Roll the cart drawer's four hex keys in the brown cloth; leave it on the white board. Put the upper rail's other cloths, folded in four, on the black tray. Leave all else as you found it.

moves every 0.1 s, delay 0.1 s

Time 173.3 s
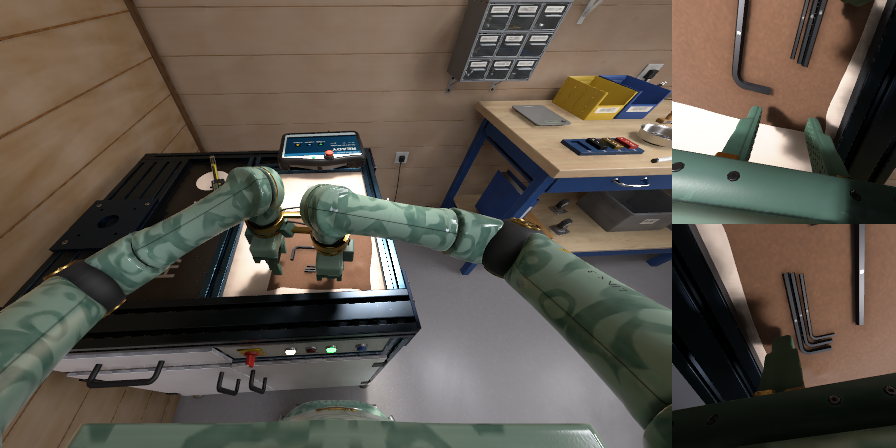C548 R498616314501600503503497600000e569571301 L468613320500600500497500400048e407579288 E500549

hold
hold
hold
R500502500
R500505500
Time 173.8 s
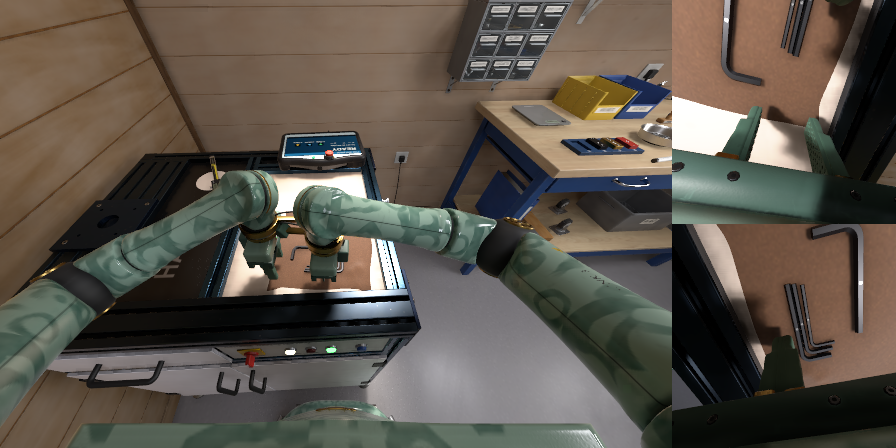C548 R496616314500600504503496600000e567571301 L467613318500600500497500400048e404578287 E500549

R500507500
R500507500
R500505499
R500503499
R500502500
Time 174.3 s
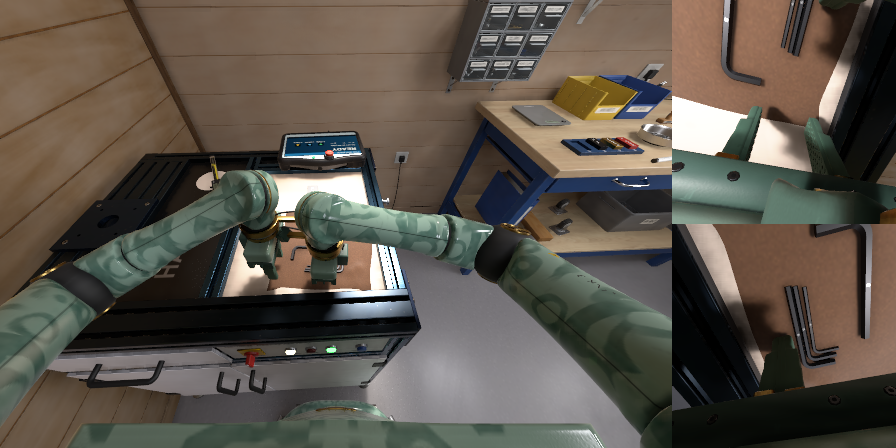C548 R496619314501600504503496600000e567573300 L467613318500600500497500400048e404578287 E500549

R500502500
hold
hold
R500501501500500500510
hold
R500501501
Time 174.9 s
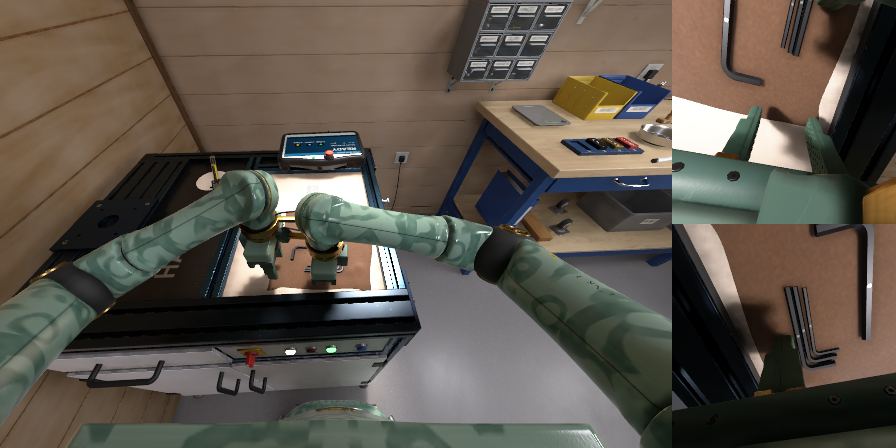C548 R496620315501600504503496600000e567573300 L467613319500600500497500400048e404578287 E500549

R500501503500500500503
R500501503
R501501503500500500505e500504498
R501500503
R500501502500500500504
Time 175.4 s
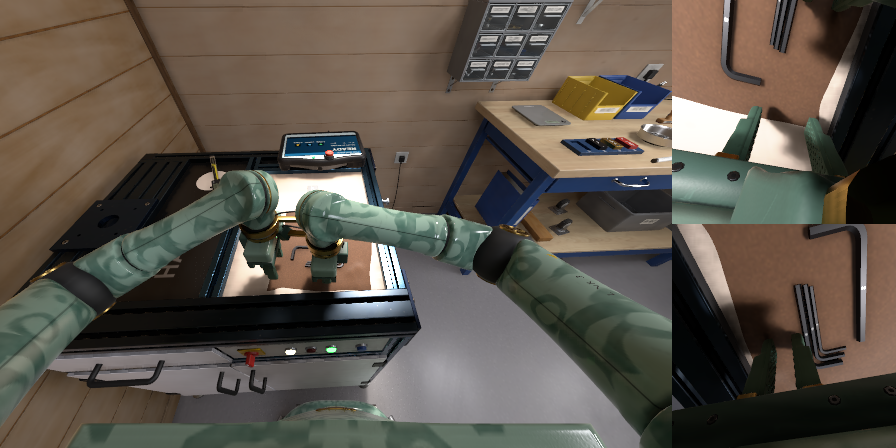C548 R496620316500600503503497600018e566574300 L467613319500600500497500400048e404578287 E500549

R500501502
R500500502501500500505
R501500503
R501501503500500500504
R500501503
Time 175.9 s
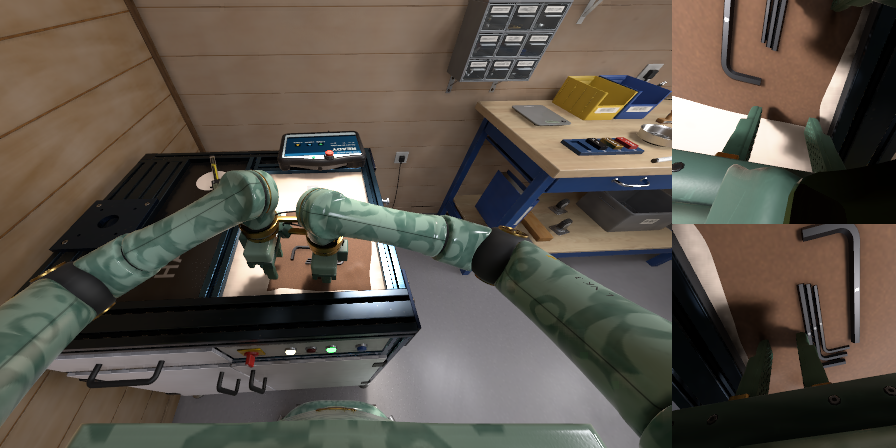C548 R496620317500600504503496600027e566574299 L467613319500600500497500400048e404578287 E500549

R500500502500500500505
R500500502
R500500502
hold
hold
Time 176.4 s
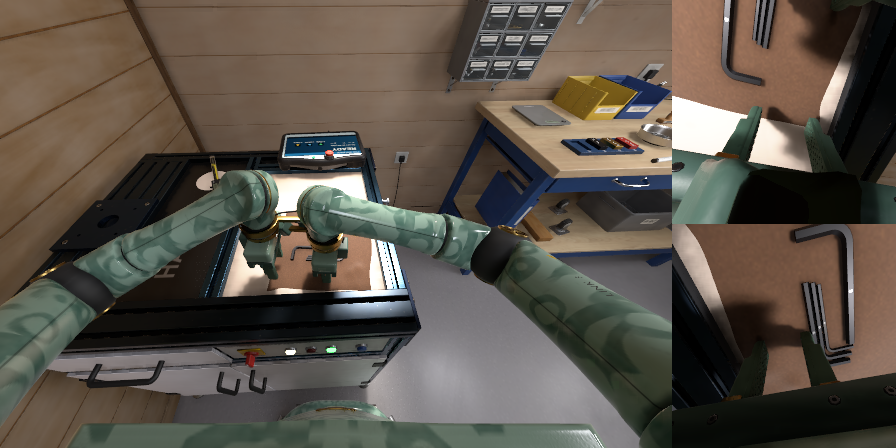C548 R496620319500600503503497600036e566574300 L467613319500600500497500400048e404578287 E500549

hold
R502497499
R503494499
R502492498
R503492498500500500504
R513494497
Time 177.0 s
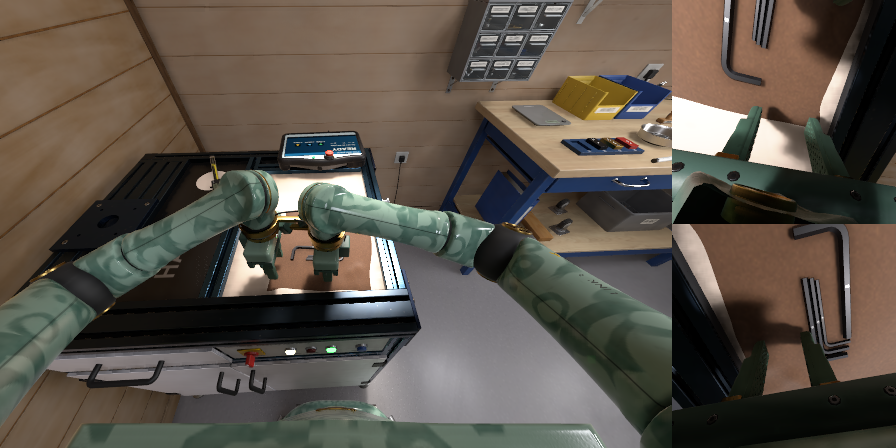C548 R497618318500600504503496600036e567572300 L467613318500600500497500400048e404578287 E500549

R523496497499500500504
R527498497498500500500
R527498498498500500504e524501495
R526498498498500500500e524501493
R524498497498500500500e522499494
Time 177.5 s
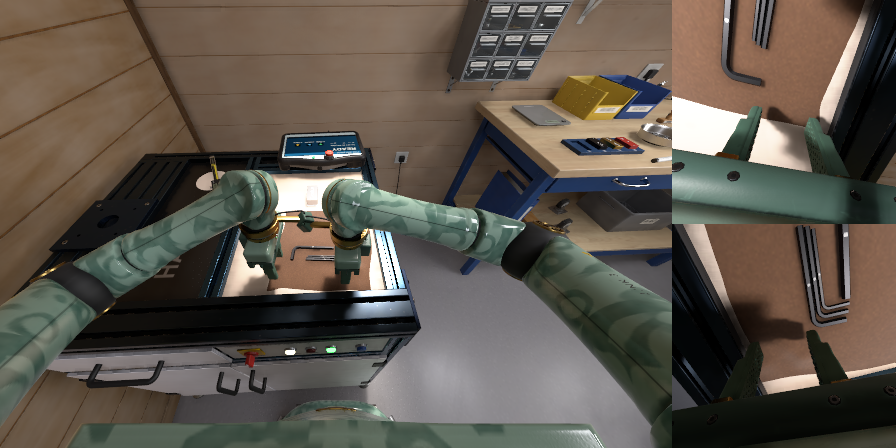C548 R508616317500600502503498600048e578571299 L467613318500600500497500400048e404578287 E500549

R516498498
hold
hold
hold
R500502499499500500503 L500503499501500500504
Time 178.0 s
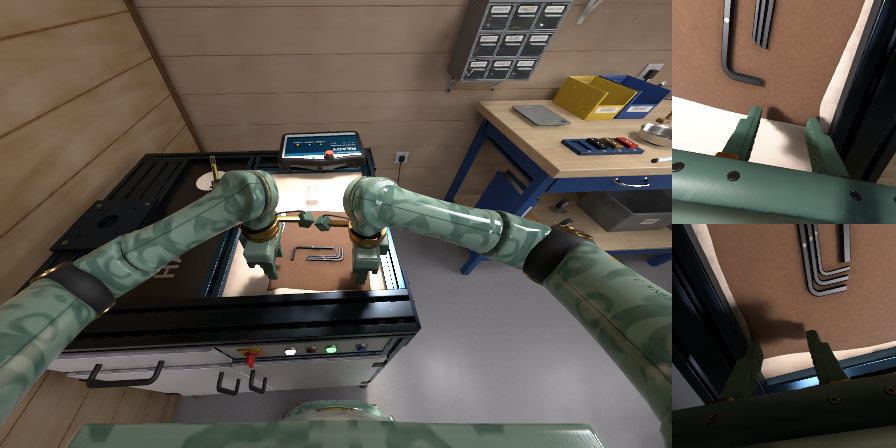C548 R515615316500600500503500600048e584571297 L467613318500600500497500400048e404578287 E500549

R500505499499500500506 L500506498501500500507
R500505499 L500507497500500500500
R500505499500500500504 L500507497500500500503
R500505498 L501508497
R500505498 L501507497
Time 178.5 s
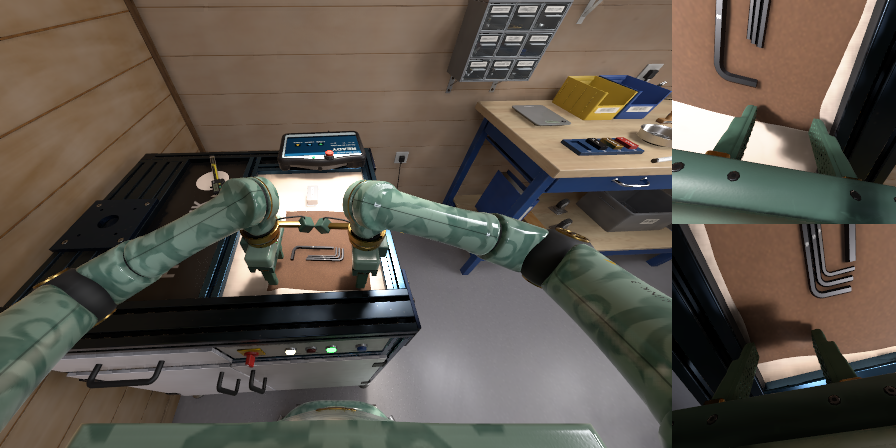C548 R515617316500600499503501600058e584572297 L467616318500600500497500400058e404581285 E500549

R500504499 L500505498
R500503500 L500503499
R500502500 L500502500e503505497
R500502500 L500502500
R500502499 L500503499
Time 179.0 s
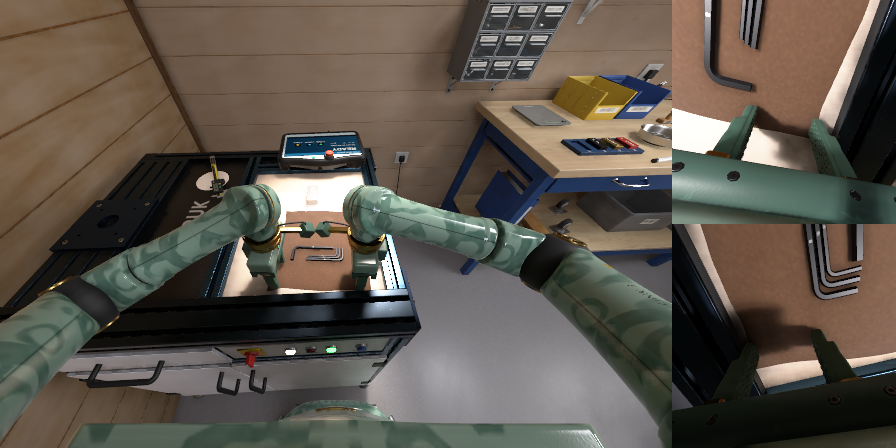C548 R515620316500600499503501600058e584574296 L467619317500600500497500400058e405583283 E500549

R500502499
hold
R500502499500500500500 L500502500
hold
hold
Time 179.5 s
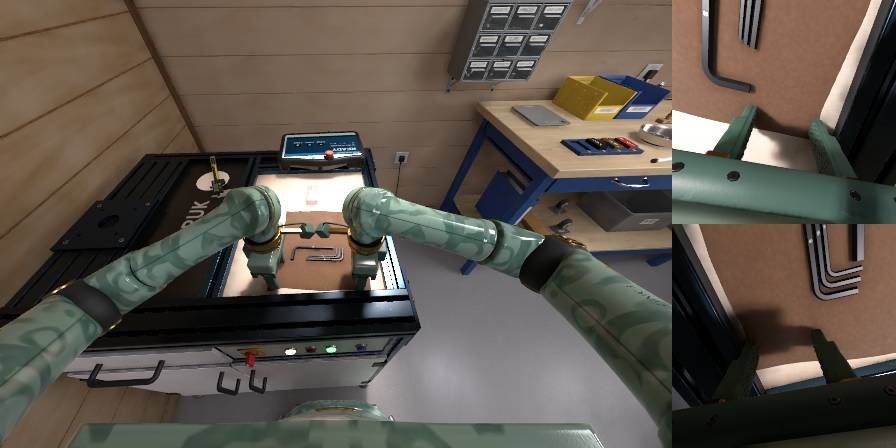C548 R515620316500600500503500600059e584574296 L467620317500600500497500400058e405584283 E500549

R500502501499500500495 L500501501500500500496
R500502502500500500490 L500501502500500500490
R500502502 L500501503
R500502502499500500496 L500501502500500500496
R500502503 L500501503
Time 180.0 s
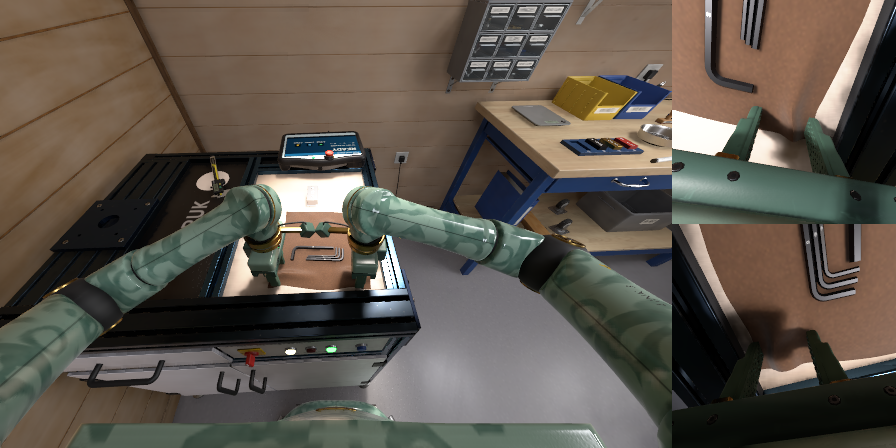C548 R515620317500600500503500600049e584574296 L467620318500600500497500400048e406584283 E500549

R500502502500500500495 L500501503500500500496
R500502502 L500501503
R500502502500500500496 L500501502500500500495
R500502503 L500501503
R501502503500500500495 L500501503500500500495
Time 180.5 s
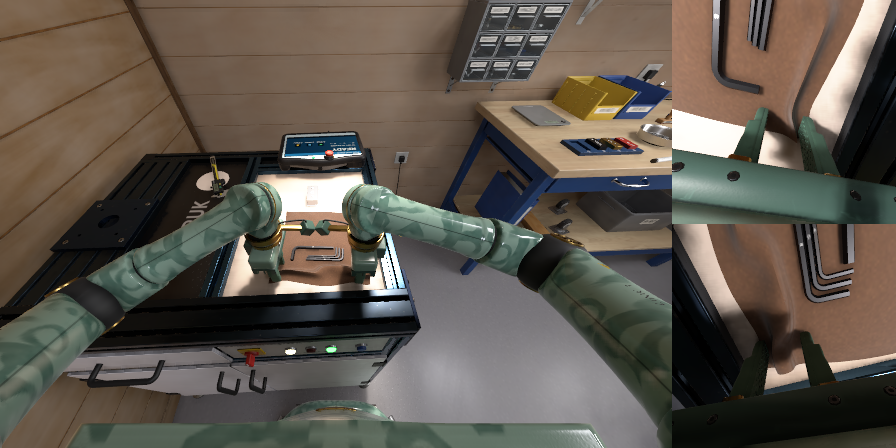C548 R515620318500600500503500600035e583574296 L467620319500600500497500400035e406584284 E500549

R501502503 L500501503
R500502502 L500501502
R500502502
L500501501
hold
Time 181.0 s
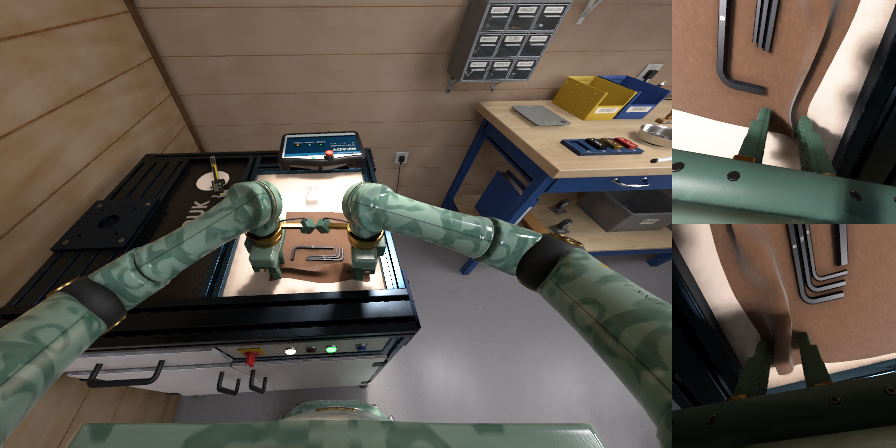C548 R515620319500600500503500600030e583574296 L467620320500600500497500400030e407584284 E500549

hold
R500502500500500500495 L500501501500500500495
R500501501500500500490 L500501501500500500490
R500501502 L500501501
R501501502500500500495 L500501501500500500495
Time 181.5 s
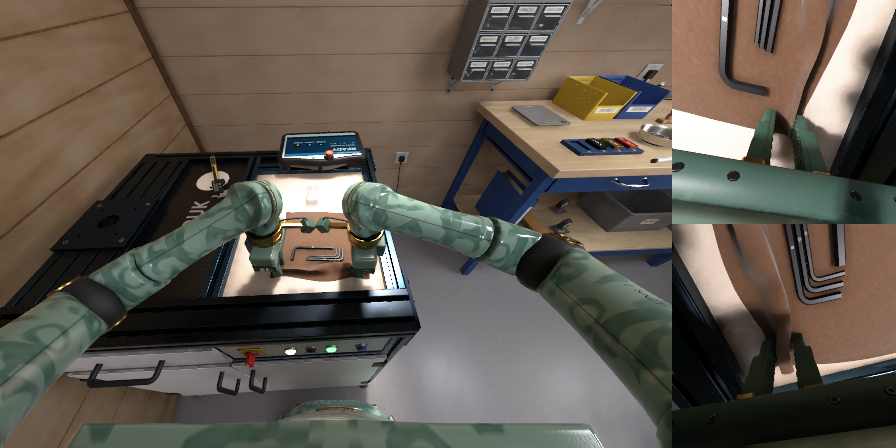C548 R515620320500600500503500600020e583574296 L467620321500600500497500400020e407584284 E500549

R501501502
R500501502500500500495 L500501501500500500495
R500501502
R500501502500500500495 L500501501500500500497
L500501502
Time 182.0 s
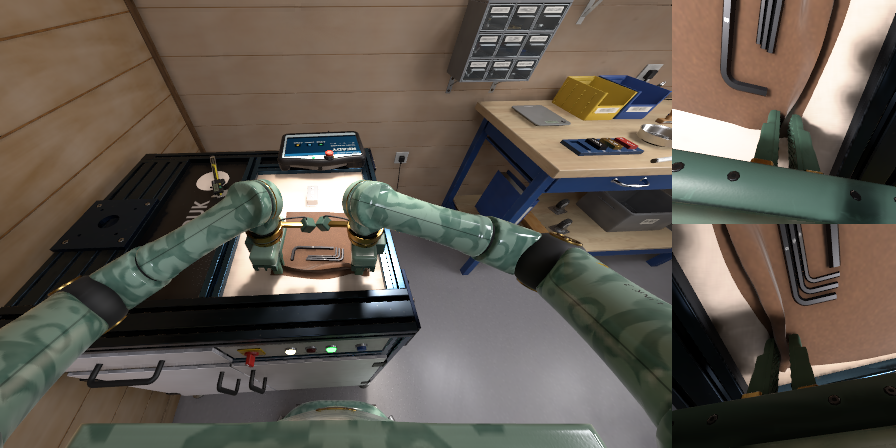C548 R515620321500600500503500600011e583574296 L467620321501600500497500400005e407584284 E500549

R501502501500500500495 L500501502501500500495
R501502502500500500495
hold
R500502501
hold
hold
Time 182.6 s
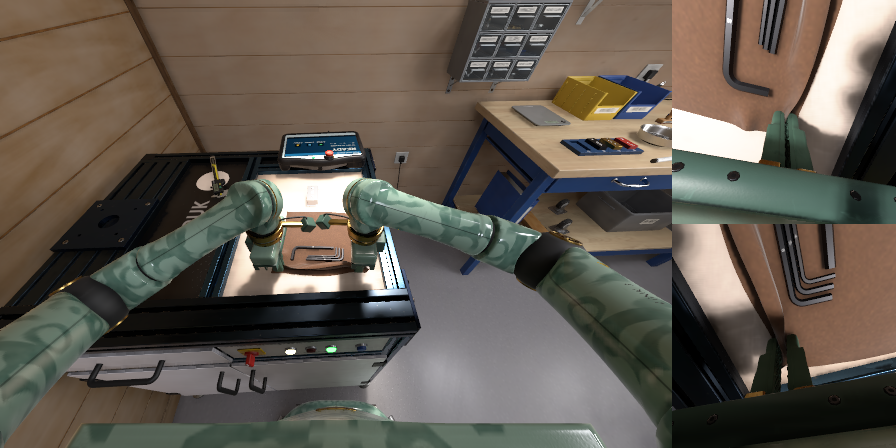C548 R515620322500600500503500600008e583573297 L467620322501600501497501400002e407584284 E500549

hold
R501501501498500500500 L500499502498500500500
R501499502497500500500 L500496503496500500500
R500498502496500500500 L500495503496500500500
R500496501496500500500 L500495502496500500500
R500495501497500500500 L500494502496500500500
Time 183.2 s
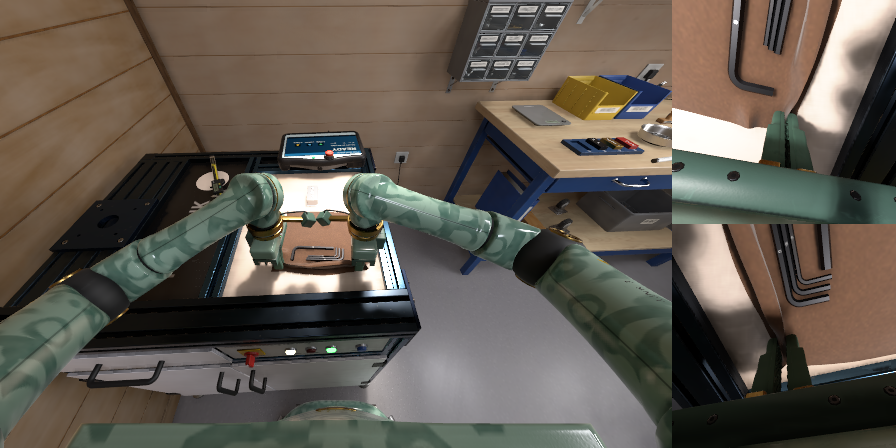C548 R515619322500600495503505600008e582572297 L467618322500600495497495400002e408582286 E500549

R500496502496500500500 L500494502496500500500
R501497503494500500500 L500496503494500501500
R500497502492500500500 L500497504492500501500
R500498502491500500500 L501497505491500500500
R500498503491500500500 L500497505491500500500
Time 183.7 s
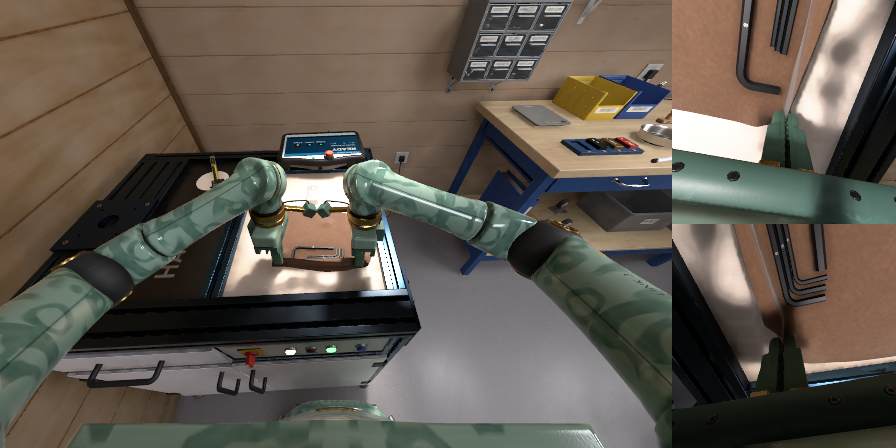C548 R515617323499599483503517598003e580570299 L467616324500599484497484401002e409577291 E500549

R500498503491500500500 L500496504491500500500
R500498502491500500500 L501496504491500500500e506485511
R500497502492500500500 L500497505492500500500e506484511
R500497503492500500500 L500497505492500500500e508486510
R500498502492500500500 L501498504492500500500e510489509
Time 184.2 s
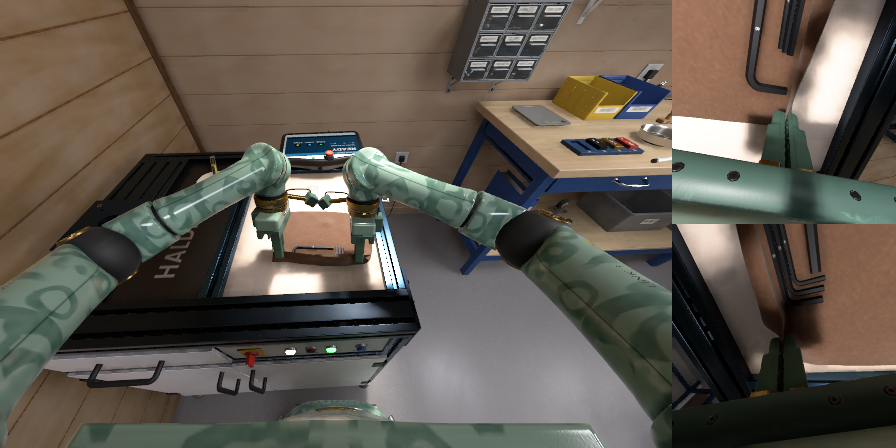C548 R515616325499594466503534594003e575567302 L467615327499594467497467406002e413570297 E500549

R500499502492500501500 L500500505492500501500e511491509
R500500503492500501500 L500501505492500501500e512493508
R500501503492501500500 L500501504492500500500e512494506
R500500502493500500500 L500501504492500500500e513493506
R501500502493500500500 L500501504493500500500e515492507
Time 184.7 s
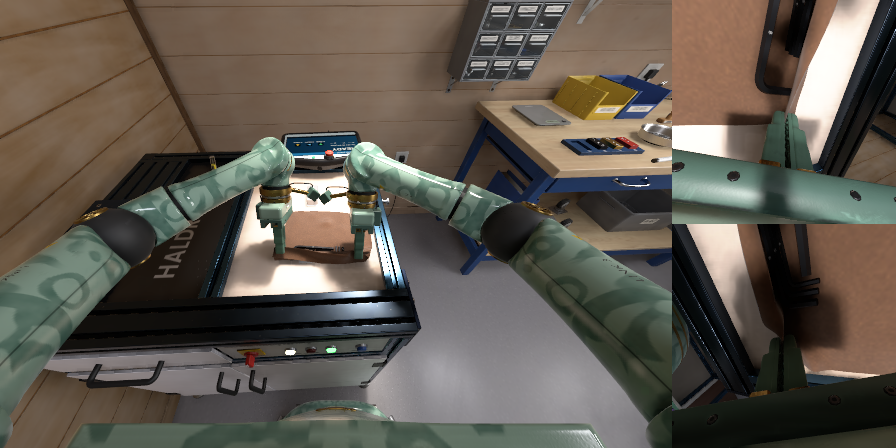C548 R515616326498588452503548588003e570564303 L467615330499588452497452412002e419565301 E500549

R501500503492500500500 L501501505493500500500e516492507
R500499503493500500500 L500501505493500500500e517493506
hold
R500500499499500500500 L500499500499500500500
R500500499
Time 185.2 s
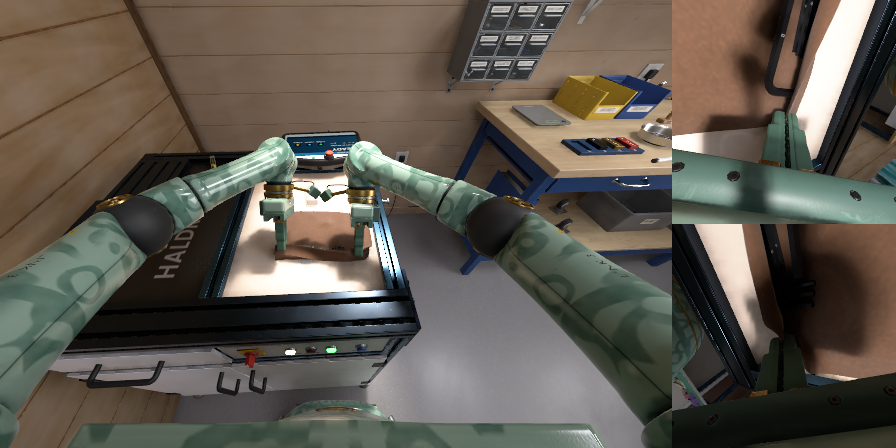C548 R515616328498582443502558582003e563563304 L468615332499582443497443418002e427561304 E500549

hold
hold
R501500501 L500500500
R501500503 L500500500
R500500505 L500501500
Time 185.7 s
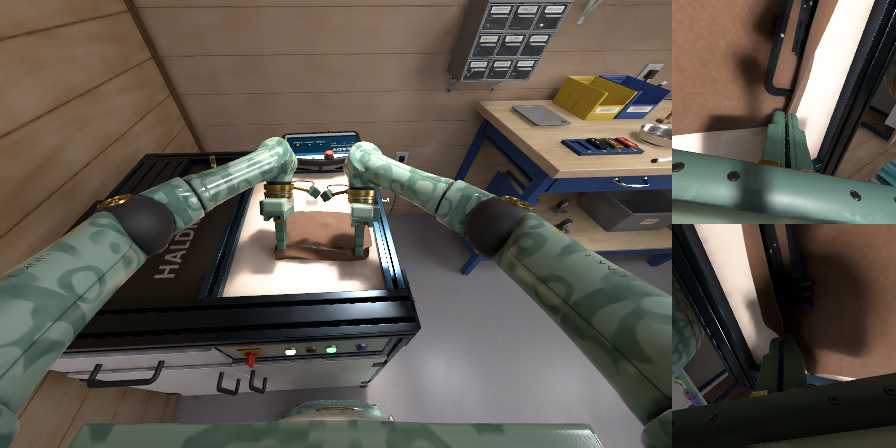C548 R515616328498582442503558582003e562563304 L468615332499582443497443418002e427561304 E500549

R500500505 L500501501
R500500504
R500500504 L500500501
R500501504 L500501501
R500502504 L500502501
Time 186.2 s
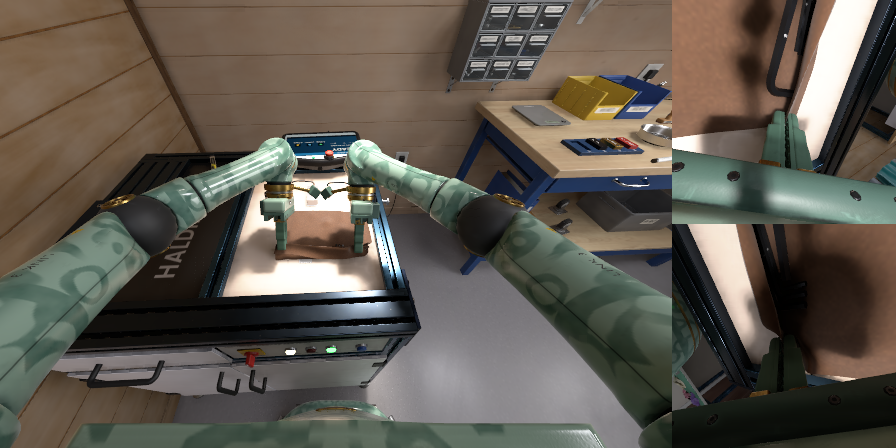C548 R515617331498582442502558582003e559562305 L468616333499582443497443418002e428561304 E500549

hold
L500501500
hold
hold
hold
hold
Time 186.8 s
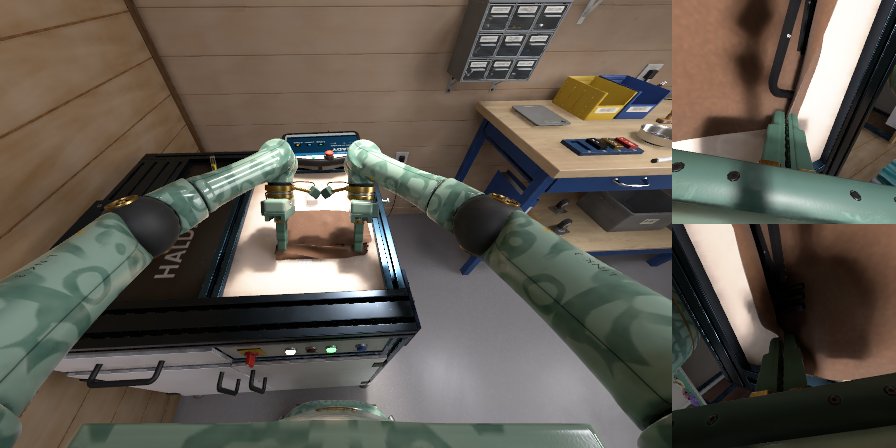C548 R515617332498582442503558582003e557562305 L468617333499582443497443418002e429562304 E500549

R500499497
R500499494
R500499492
R500499492
R500499495
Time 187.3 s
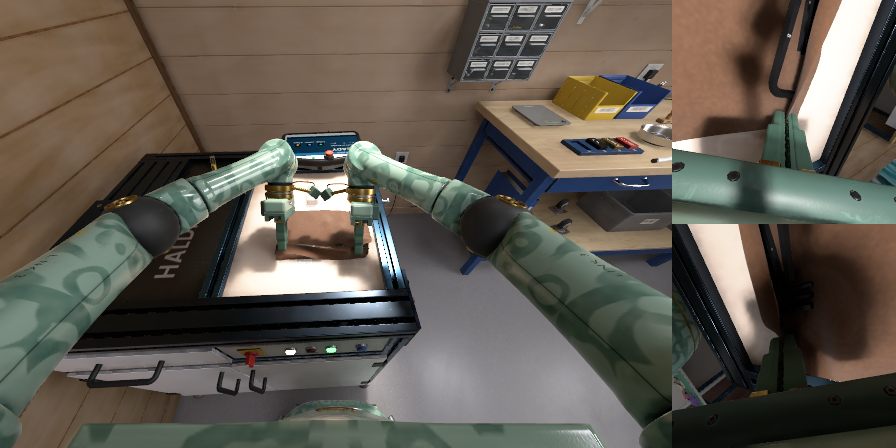C548 R515617329498582443503558582003e560562304 L468617333499582443497443418002e429562304 E500549

hold
R500500499
hold
hold
R500498498500500500506 L500498498500500501510
R500497497500500500512 L500497497500500501512
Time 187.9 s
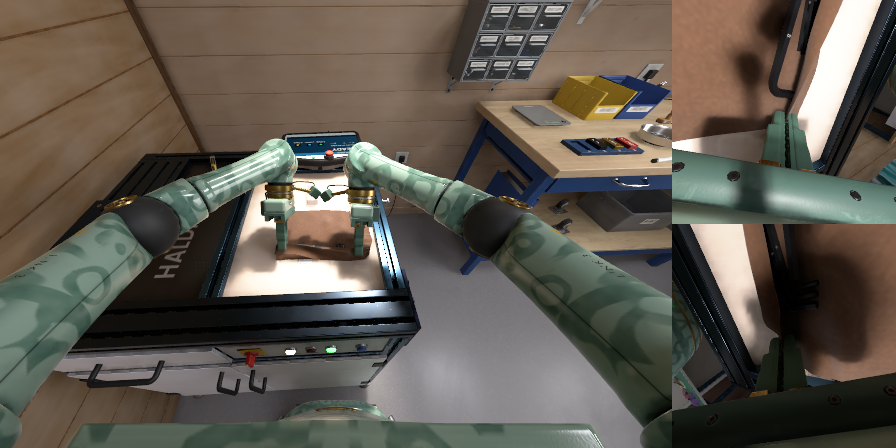C548 R515617328498582442503558582003e562563304 L468617333499582443497443418002e429562304 E500549

R500497496 L500497496500500500500
R500497496500500500507 L500497496500500500508
R500497496 L500497496
R500497496500500500507 L500497496500500500507
R500498496 L500497496
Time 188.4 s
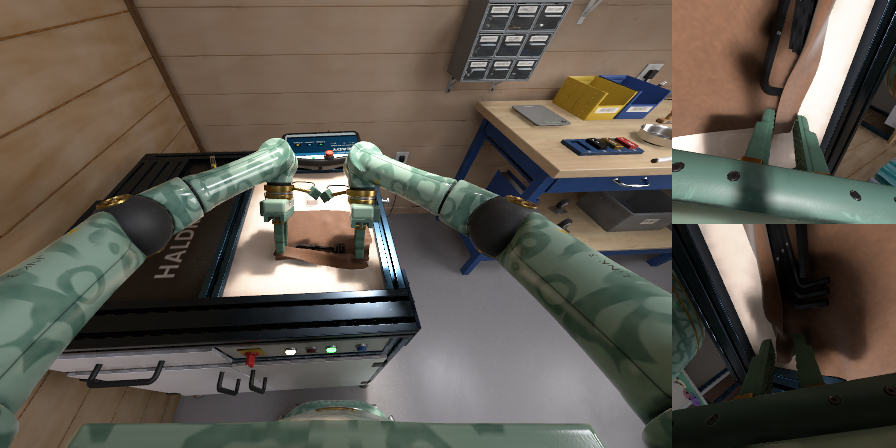C548 R515616327498582442503558582029e564562304 L468615331498582443498443418029e427561304 E500549

R500497496500500500507 L499497496500500500507
R500497496 L500497496
R500497497 L500497497
R500498498 L500498498
hold
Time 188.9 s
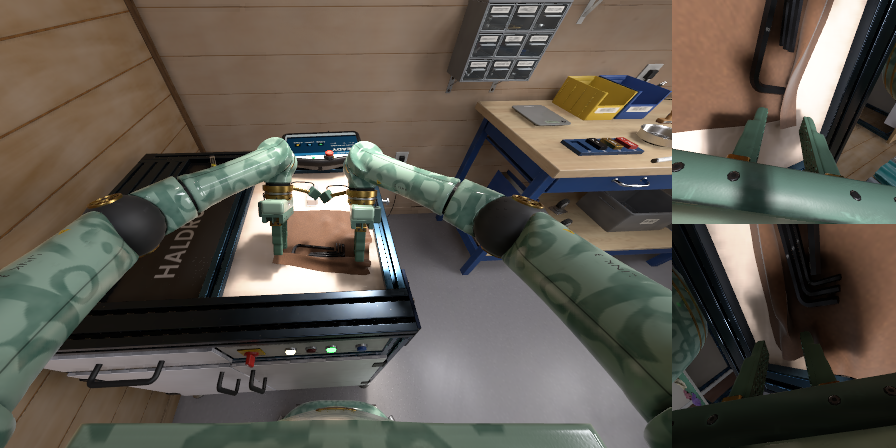C548 R515614325498582443503558582036e566562304 L467614330498582443498443418036e425561304 E500549

L500500499
hold
R500499499501500500503 L500499499501500499503
R500496499506500500500 L500496499506500499500
R500493498512500500503 L500493498512500500503
R500492497514500500500e520504496 L500491497515500500500
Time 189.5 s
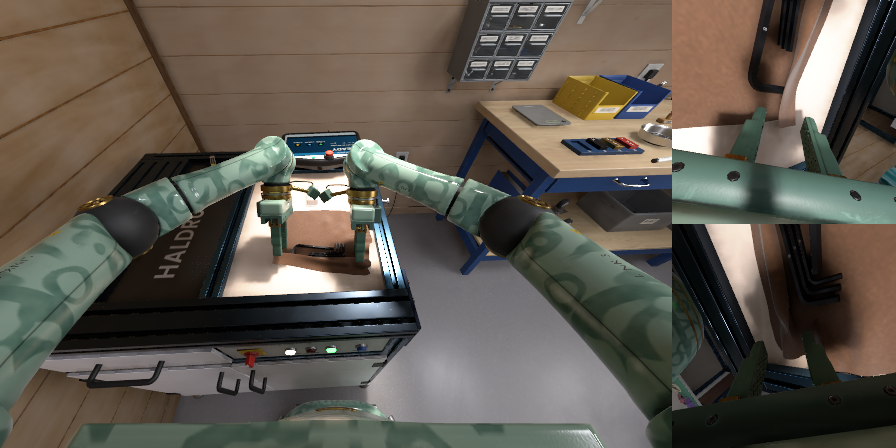C548 R515613325498585448503552585042e568562304 L467613329499586448497448414042e422561303 E500549

R500493496514500500500 L500491497515500499500
R500496496513500499500 L500495496513499499500
R500499495513500499500 L500499494512500500500
R500501494512500500500 L500501493512500500500
R500501493512500500500 L501501493512500500500
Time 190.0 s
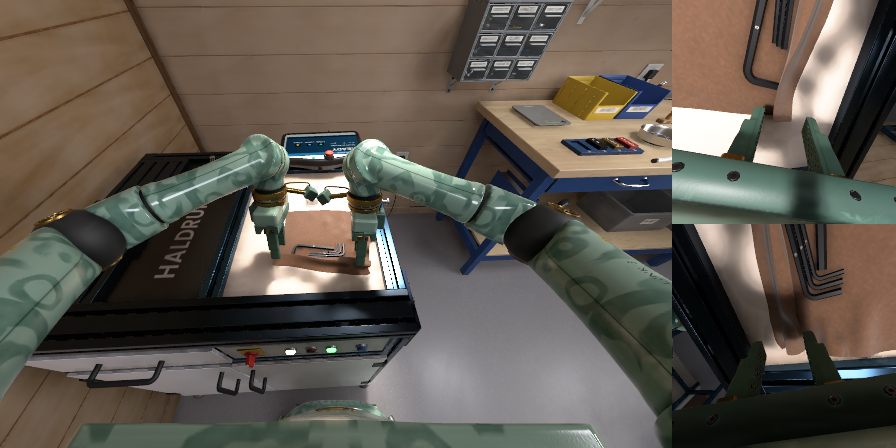C548 R515611323499596472503528596042e577564302 L467611327499596473497473404042e411563299 E500549

R500501493512500500500 L500501493512500500500
R500501494512500500503 L499501493512500499503
R499500494512500499500 L500500493512500499500
R500500494511500499500 L500500493511500500500e492509491
R500500496507500500500 L500500496507500500500
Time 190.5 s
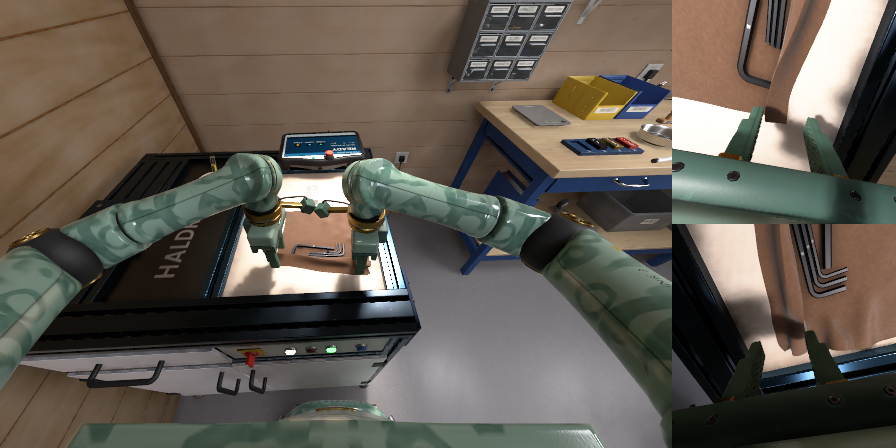C548 R515612320500600496503504600045e583566300 L467611324500600496497496400045e404567293 E500549

hold
hold
hold
hold
hold
R498502501502500500509 L501502498502500500511
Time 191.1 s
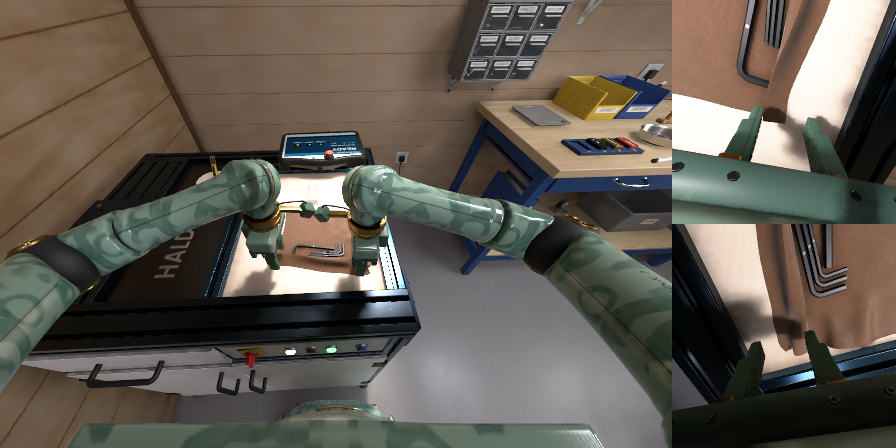C548 R515612319500600500504500600045e584567299 L467611323500600500497500400045e402568292 E500549

R497505503504500500519e496508497 L502505497504500500523
R496505502504499500500e496509497 L502506497504500500500
R496505502504500500500 L502505497504500500500
R498506502503500500500 L501506498
R500508500 L500507500501500500500
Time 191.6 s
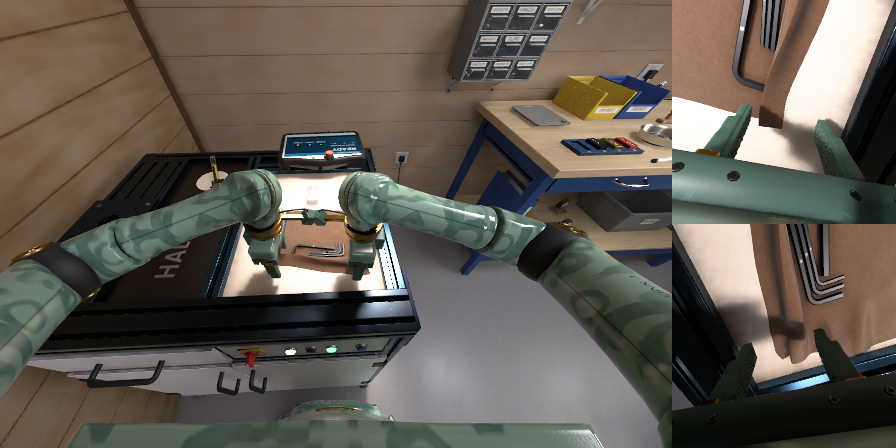C548 R513614321500600505503495600064e582570298 L468614322500600506497506400068e402571290 E500549

R500508499 L500508500
R500507500 L501508499
R500507500 L500508499
R501507499500500500496 L500507499500500500495
R500504498 L500504499
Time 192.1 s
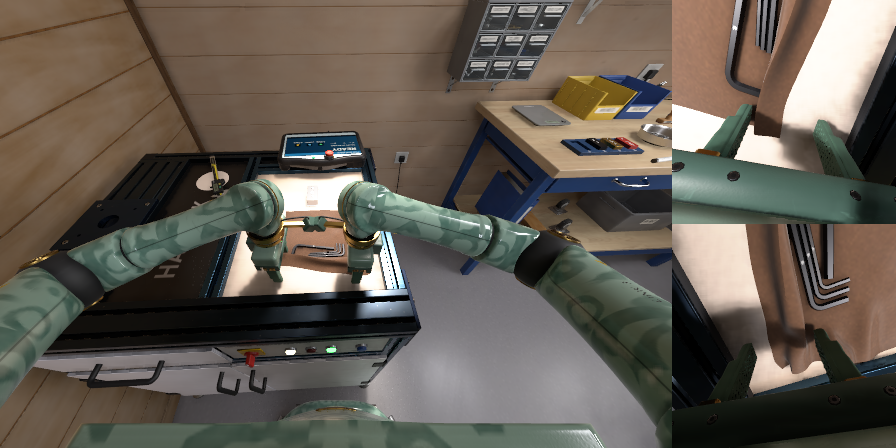C548 R513619321500600506503494600064e582573297 L468618322500600507497507400068e402574288 E500549

R500501498500500500495 L500501498500500500495
R500500497 L500500497
R500500497500500500496 L500500496500500500495
R500500497 L500500496
R500500497500500500495 L500500496500500500495
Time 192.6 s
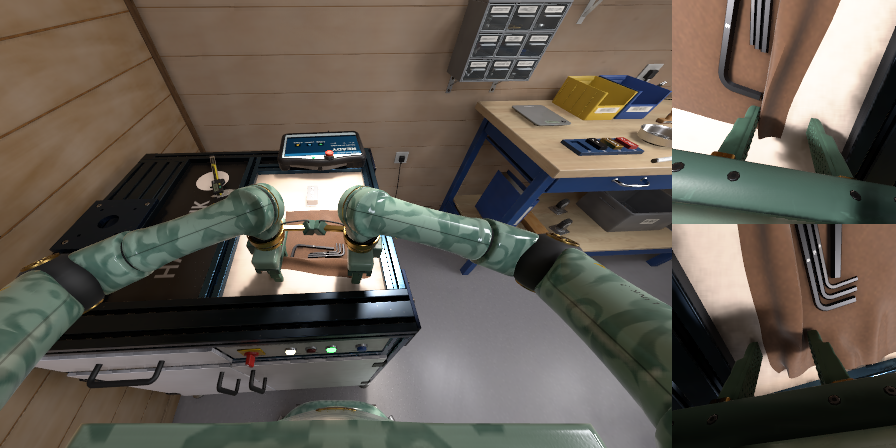C548 R513620320500600506503494600051e582574296 L468619321501600507497507400052e402575288 E500549

R500500497 L500500496
R500499497500500500496 L500500496500500500495
R500500496 L500500497
R500500497500500500495 L500500497500500500495
R500500497 L500500496
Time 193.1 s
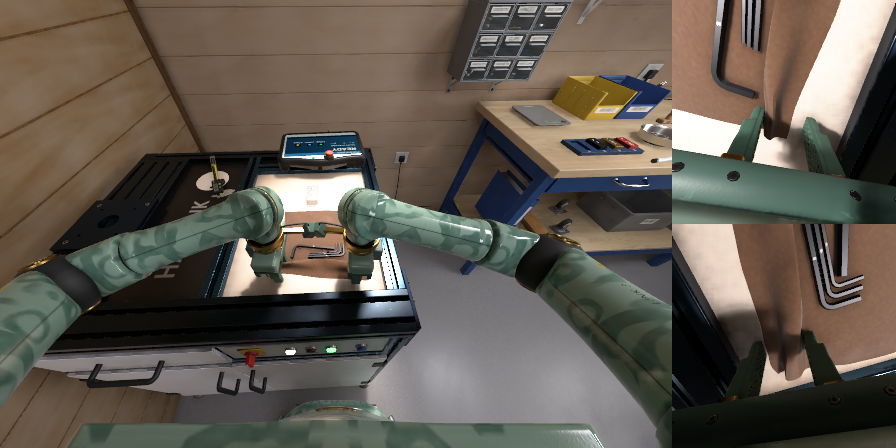C548 R513620318500600506503494600042e583574296 L468620319501600507497507400042e402575287 E500549

R500500497500500500495 L499500496500500500495
R500500497 L499500497
R500499497 L500500497
hold
R500500499
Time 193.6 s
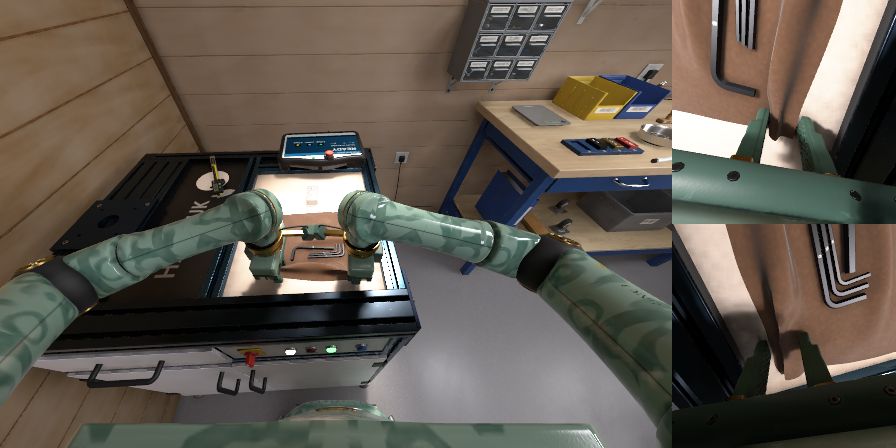C548 R513620317500600506503494600032e583574296 L468620318501600507497507400032e401575287 E500549

hold
hold
hold
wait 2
R500497501498500500503 L500498501498500500503
R500495503496500500500 L500496502496500500490
